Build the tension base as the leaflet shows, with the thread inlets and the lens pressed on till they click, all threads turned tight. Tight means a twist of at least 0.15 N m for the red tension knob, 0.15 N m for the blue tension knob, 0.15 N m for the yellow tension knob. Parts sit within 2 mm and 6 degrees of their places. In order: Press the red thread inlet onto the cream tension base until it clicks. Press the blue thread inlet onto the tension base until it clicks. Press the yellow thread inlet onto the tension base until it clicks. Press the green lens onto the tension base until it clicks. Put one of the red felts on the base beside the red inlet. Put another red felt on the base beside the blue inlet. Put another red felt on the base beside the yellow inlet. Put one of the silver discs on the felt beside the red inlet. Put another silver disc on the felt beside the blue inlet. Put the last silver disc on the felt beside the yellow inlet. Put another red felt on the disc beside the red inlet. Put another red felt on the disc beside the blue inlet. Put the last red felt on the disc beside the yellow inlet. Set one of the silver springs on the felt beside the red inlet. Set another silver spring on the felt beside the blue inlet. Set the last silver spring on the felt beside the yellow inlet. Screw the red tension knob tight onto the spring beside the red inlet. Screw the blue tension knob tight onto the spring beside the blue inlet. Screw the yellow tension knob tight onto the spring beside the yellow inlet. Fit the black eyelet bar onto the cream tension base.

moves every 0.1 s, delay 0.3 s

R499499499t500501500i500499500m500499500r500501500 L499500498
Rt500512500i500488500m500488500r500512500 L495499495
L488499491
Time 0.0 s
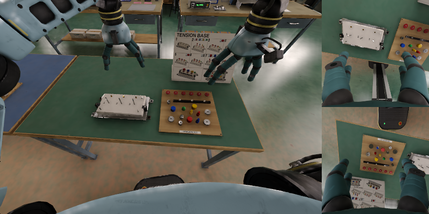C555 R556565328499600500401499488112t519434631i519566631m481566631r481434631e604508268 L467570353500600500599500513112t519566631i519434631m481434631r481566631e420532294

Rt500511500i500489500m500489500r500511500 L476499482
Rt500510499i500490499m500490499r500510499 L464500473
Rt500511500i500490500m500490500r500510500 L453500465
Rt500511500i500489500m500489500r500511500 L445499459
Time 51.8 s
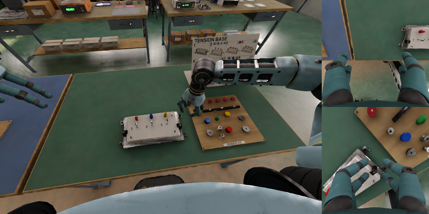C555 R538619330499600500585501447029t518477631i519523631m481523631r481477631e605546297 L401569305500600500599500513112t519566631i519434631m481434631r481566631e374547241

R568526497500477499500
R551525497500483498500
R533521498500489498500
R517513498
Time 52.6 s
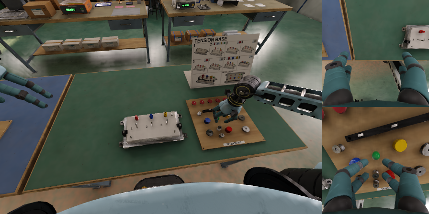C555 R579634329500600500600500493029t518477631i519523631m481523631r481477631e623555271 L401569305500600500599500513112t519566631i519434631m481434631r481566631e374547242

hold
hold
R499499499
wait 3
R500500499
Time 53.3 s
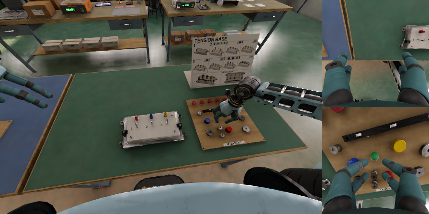C555 R579635329500600500600500493029t518477631i519523631m481523631r481477631e623555271 L401569305500600500599500513112t519566631i519434631m481434631r481566631e374547242

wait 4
R499507499
R499514500
R499519500
R500519500
R500513499
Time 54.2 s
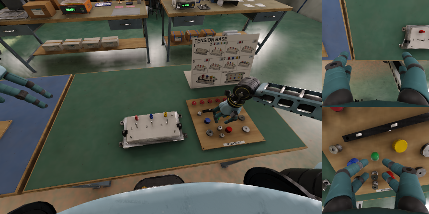C555 R579636329500600500600500493029t518477631i519523631m481523631r481477631e623555271 L401569305500600500599500513112t519566631i519434631m481434631r481566631e374547242

hold
hold
hold
Rt500506500i500495500m500495500r500505500
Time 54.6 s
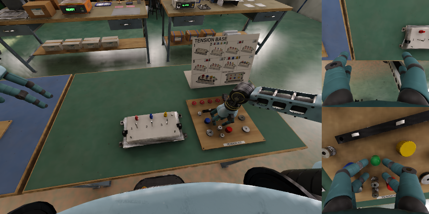C555 R579642329500600500600500493029t518477631i519523631m481523631r481477631e622556273 L401569305500600500599500513112t519566631i519434631m481434631r481566631e374547242

hold
Rt500506500i500495500m500494500r500505500
Rt500502500m500497500
Rt500504498i500494498m500494498r500506498
Rt500507497i500489496m500491496r500510496
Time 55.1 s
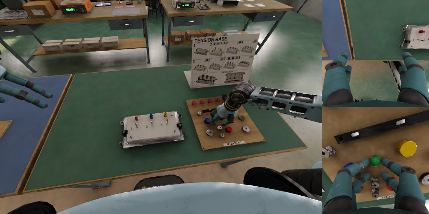C555 R579642329500600500600500493022t518481631i519520631m481520631r481480631e622556274 L401569305500600500599500513112t519566631i519434631m481434631r481566631e374547242

R500498499
R499491499500499500500t500506498i500489496m500494498
R495483500500497500500
R481474500500491500500r500501500
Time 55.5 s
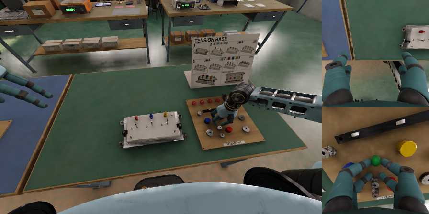C555 R579642329500600500600500493017t518484631i519518631m481514630r481486630e622556274 L401569305500600500599500513112t519566631i519434631m481434631r481566631e374547242

R464470501500484500500
R447472502500477500500
R436477502500472500500e476487542
R430481502500469501500
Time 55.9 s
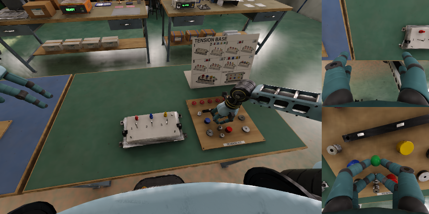C555 R577637329500600500600500497017t518484630i519517631m481508628r481491627e622556273 L401569305500600500599500513112t519566631i519434631m481434631r481566631e374547242

R428483502500469501500
R427484502500468501500
R427487502500468501500
R432494502500470501500
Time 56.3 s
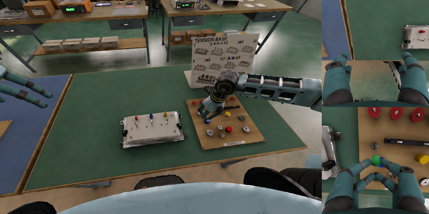C555 R556628330501600500596499528017t518484630i519517631m481508628r481492628e615552286 L401569305500600500599500513112t519566631i519434631m481434631r481566631e374547242

R441503502500474501500e451498533
R459511501500482501500
R478516500500490501500
R492513499
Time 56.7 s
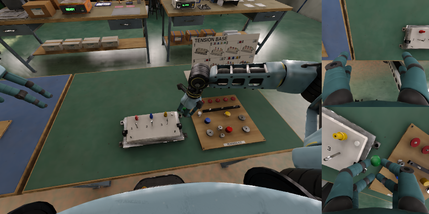C555 R531624331501600500578499562017t518484630i519517631m481508628r481492628e599549303 L401569305500600500599500513112t519566631i519434631m481434631r481566631e374547242

hold
hold
hold
hold
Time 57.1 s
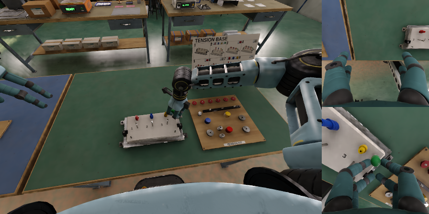C555 R520628332501600500567500574017t518484630i519517631m481508628r481492628e589550309 L401569305500600500599500512112t519566631i519434631m481434631r481566631e374547241

hold
hold
R502499500
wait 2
R501500499
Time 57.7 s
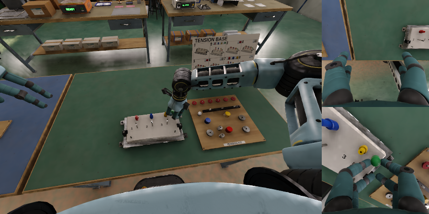C555 R520629332500600500567500574017t518484630i519517631m481508628r481492628e589550309 L401569305500600500599500513112t519566631i519434631m481434631r481566631e374547242

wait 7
R501502499
R502504498
R502506498
R501506499
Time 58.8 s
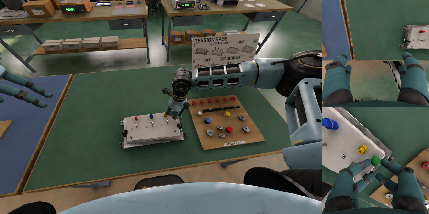C555 R520629332500600500567500574017t518484630i519517631m481508628r481492628e589550309 L401569305500600500599500513112t519566631i519434631m481434631r481566631e374547242

R501507499
R501507499
hold
hold
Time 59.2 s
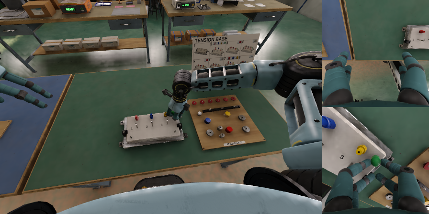C555 R520631332500600500567500574017t518484630i519517631m481508628r481492628e589551309 L401569305500600500599500513112t519566631i519434631m481434631r481566631e374547242

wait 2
R501498499t500503499i500495498
R501496499t499500500i500499500
Rt500498500i500502500m500502500r500498500
Rt500496500i500504500m500505500r500495500
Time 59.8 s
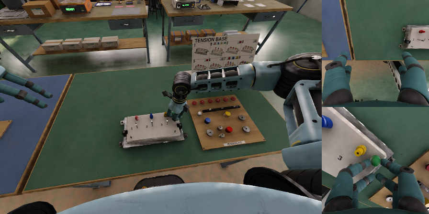C555 R520633332500600500567500574017t518484630i519517631m481508628r481492628e589552309 L401569305500600500599500513112t519566631i519434631m481434631r481566631e374547242

Rt500496500i500504500
Rt500497500m500505501r500495501
Ri500501500m500507502r500494502
R500499499t501499500m500507502r500493502
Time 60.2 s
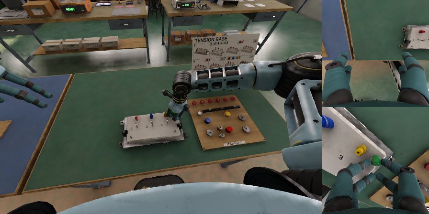C555 R520632332500600500567500574021t518482631i519519631m481510628r481490628e589551309 L401569305500600500599500513112t519566631i519434631m481434631r481566631e374547242

R500495499m500507502r500493502
R500490500t500499500
R501488500m500503501r500497501
R501488500m500502501r500498501
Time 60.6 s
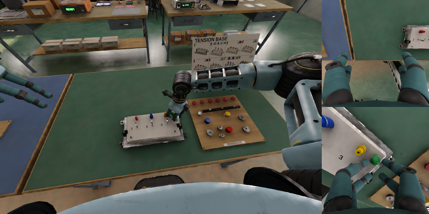C555 R520632332500600500567500574027t518479631i519522631m481517629r481484629e589551309 L401569305500600500599500513112t519566631i519434631m481434631r481566631e374547242

R501491499
hold
hold
hold
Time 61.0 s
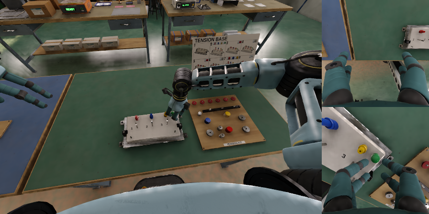C555 R520628332500600500567500574027t518478631i519522631m481521631r481479631e590550308 L401569305500600500599500513112t519566631i519434631m481434631r481566631e374547242

Rt500505500i500494500m500494500r500506500
Ri500495499m500495499r500505499
Rt500514495i500478491m500478491r500522491
Rt500504500i500495500m500495500r500505500
Rt500502501
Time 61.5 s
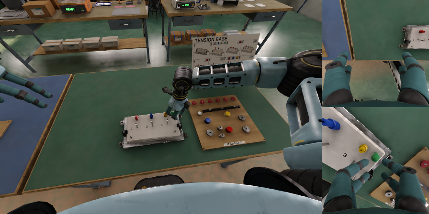C555 R520627332500600500567500574026t518479631i519521631m481521631r481479631e590549308 L401569305500600500599500513112t519566631i519434631m481434631r481566631e374547242

Rt500499503i500503504m500503504r500497504
Rt500502501i500500502m500500502r500500502
Rt500509496i500486494m500486494r500514494
Rt500521489i500470482m500469482r500531482
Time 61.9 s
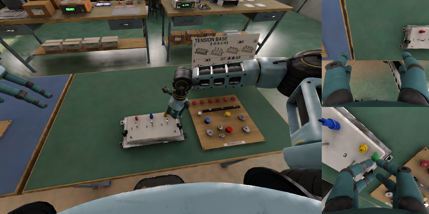C555 R520627332500600500567500574007t518487630i519511629m481510629r481490629e590549308 L401569305500600500599500513112t519566631i519434631m481434631r481566631e374547242

Rt500504498i500494497m500493497r500506497
R501500500t500503500i500496499m500494498r500506498
R500503500t500497502i500503502m500502501r500498501
R500506499i500502501m500501500
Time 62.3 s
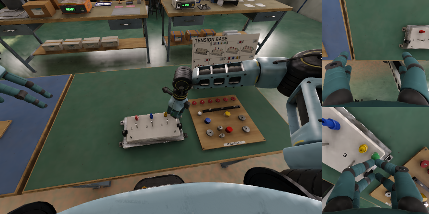C555 R520627332500600500567500574000t518493628i519504628m481505629r481495629e590549308 L401569305500600500599500513112t519566631i519434631m481434631r481566631e374547242

R501509499t500496502i500506503m500505502r500495502
R501509499i500505502
R501510499
R501511499t501500500
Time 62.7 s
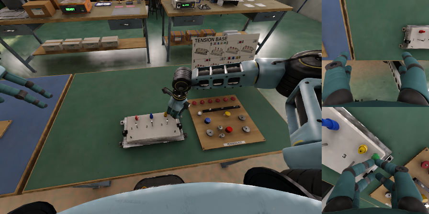C555 R520629332500600500567500574000t518491630i519507629m481507630r481492630e590550309 L401569305500600500599500513112t519566631i519434631m481434631r481566631e374547242

R502513499
R502514499t501502500r500501500
R502514499t500501500m500498499
R502513499t500504498i500494498m500493497r500507497
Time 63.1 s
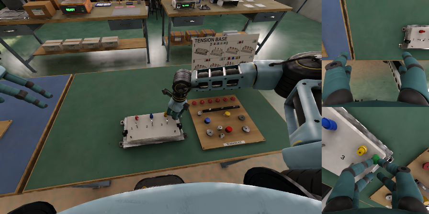C555 R520630333499600501567500574007t518488631i519512631m481511631r481489631e589551309 L401569305500600500599500513112t519566631i519434631m481434631r481566631e374547242

R502508500t500505498i500492498m500491496r500508496
R502502499m500493497r500507497
R502496499
R501490499
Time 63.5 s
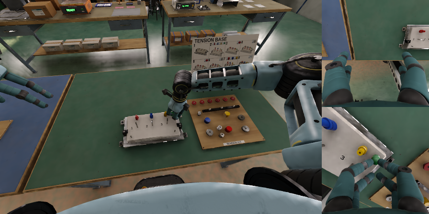C555 R520631333499600502567500574007t518489630i519512629m481508630r481492630e590552310 L401569305500600500599500513112t519566631i519434631m481434631r481566631e374547243

R501486499
R501484498
R501489498t500497502i500504502m500504502r500496502
hold
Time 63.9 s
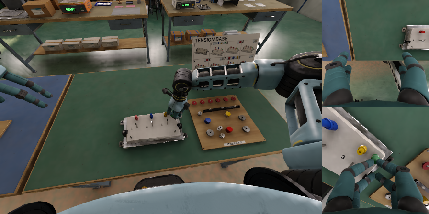C555 R520629332500600500567500574000t519492629i519507629m481506629r481493629e590551308 L401569305500600500599500513112t519566631i519434631m481434631r481566631e374547242

hold
hold
hold
R501499499m500501500
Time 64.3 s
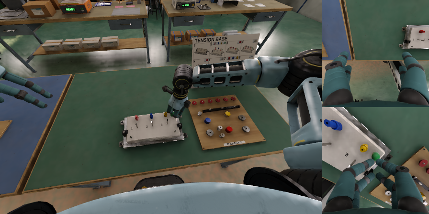C555 R520625332500600500567500574003t519490631i519509630m481509631r481491631e590549308 L401569305500600500599500513112t519566631i519434631m481434631r481566631e374547242

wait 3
R502490500t500494500i500506500m500506500r500494500
R504482502500504500500t500485500i500515500m500515500r500485500
R514480510500515500500
R526487519500529500500t500491500m500510500e515493491
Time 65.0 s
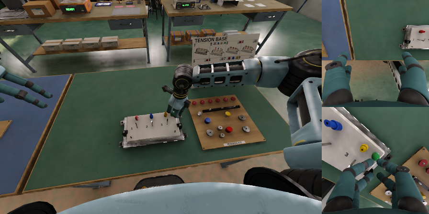C555 R520625332500600500567500574004t519489631i519510631m481510631r481490631e590549308 L401569305500600500599500513112t519566631i519434631m481434631r481566631e374547242

R536500526500540500500
R542511531500546500500
R544519532500549500500
R544522532500549499500
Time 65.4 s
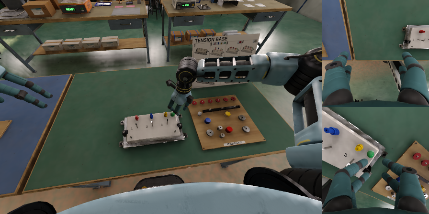C555 R524620335500600500578500563032t519476631i519523631m481524631r481476631e593547306 L401569305500600500599500513112t519566631i519434631m481434631r481566631e374547242

R542523530501547499500
R538524528501542499500
R529524521501532499500
R518522513501520500500
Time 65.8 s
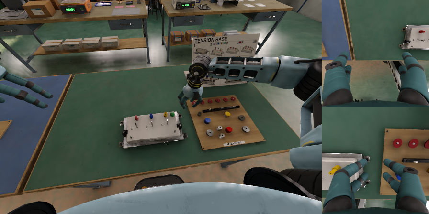C555 R539625346499600499600501509034t519475631i519525631m481525631r481475631e599550303 L401569305500600500599500513112t519566631i519434631m481434631r481566631e374547241

R509515506501510500500
hold
hold
hold
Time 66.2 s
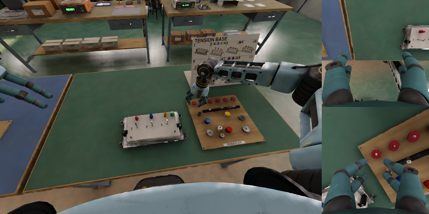C555 R549633355500600500595500468034t519475631i519525631m481525631r481475631e600554302 L401569305500600500599500513112t519566631i519434631m481434631r481566631e374547241

hold
hold
R500506499e497499503
R499513499
R499517499
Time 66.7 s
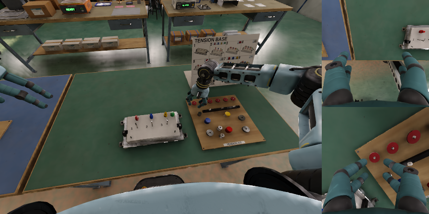C555 R550635355500600500593500464034t519475631i519525631m481525631r481475631e600555302 L401569305500600500599500513112t519566631i519434631m481434631r481566631e374547241

R500517499
R500511499
hold
hold
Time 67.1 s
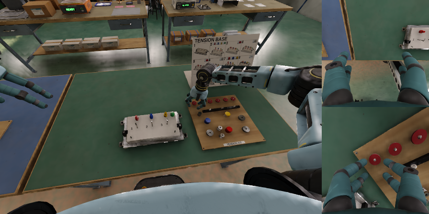C555 R550640355500600500593500464034t519475631i519525631m481525631r481475631e599555303 L401569305500600500599500513112t519566631i519434631m481434631r481566631e374547241

hold
R501500500t500505500i500495500m500495500r500505500
hold
Rt500505500m500495500r500505500
Rt500502500m500498500r500502500
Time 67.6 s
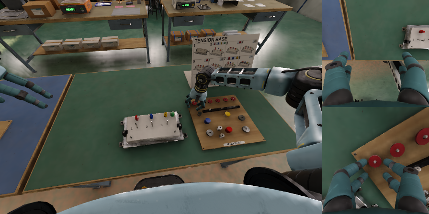C555 R550642355500600500593500464034t519475631i519525631m481525631r481475631e598556303 L401569305500600500599500513112t519566631i519434631m481434631r481566631e374547241

Rt500504499i500495499m500494499r500506499
Rt500507498i500490497m500490497r500511497
R500498499
R500490499t500507498i500490497m500492497r500508497
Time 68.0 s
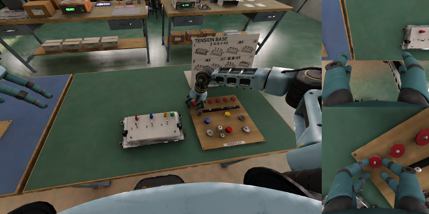C555 R550642355500600500593500465025t519480631i519521631m481520631r481480631e598556303 L401569305500600500599500513112t519566631i519434631m481434631r481566631e374547241

R498480498m500496499
R489468492500496500500i500491498m500499500r500501500
R476462484500491500500t500505499i500493498m500502501r500498501
R459463475500486500500t500504499i500494498m500503501r500496501
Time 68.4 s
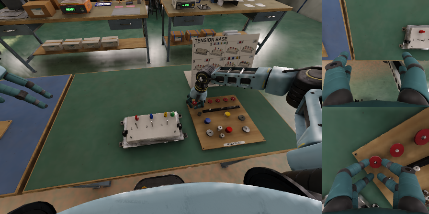C555 R550640355500600500593500464021t519482631i519519631m481511628r481490628e598556303 L401569305500600500599500513112t519566631i519434631m481434631r481566631e374547241

R446470468500482500500t500503500i500495499m500504502r500495502
R438478463499479500500t500502499i500496499m500504501e473488516
R435482462499477500500i500497499m500504501r500496501
R434485461499477500500
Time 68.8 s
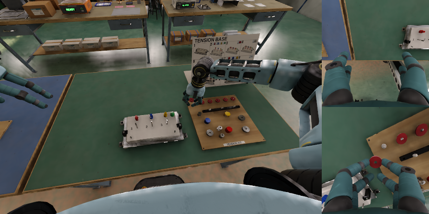C555 R540628350500600501597500475022t519482631i519520631m481512629r481489629e599551303 L401569305500600500599500513112t519566631i519434631m481434631r481566631e374547241

R434485461500477500500
R434486460500477501500t500505499i500491498m500496499r500504499
R434486460499477501500t500506499i500489497m500494498r500507498
R434488460499477501500i500489497m500494498e444495511
